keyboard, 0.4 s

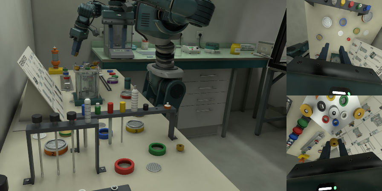R -332 202 1231, -29 96 5, -17 0 -99, 25. L -91 116 925, 0 100 -1, -96 0 -27, 34. Base. Camera 449, 2 32 95, 100 -5 0

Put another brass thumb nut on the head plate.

R> a1 f24 w1 k1 x24
